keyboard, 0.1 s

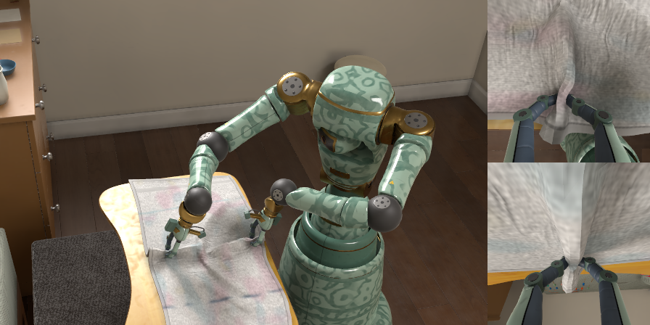R -130 1247 1228, -44 89 -13, 27 -1 -96, 1, tips 0 -3 95, 0 9 96. L 82 1247 1284, -42 90 -6, -25 -5 97, 1, tips 0 0 94, 0 -12 94. Camera 1519, 3 61 79, 100 -5 0

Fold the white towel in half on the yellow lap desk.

R> a2 r14 w6 k1 x1 L> a2 r14 w6 i2 j1 x1
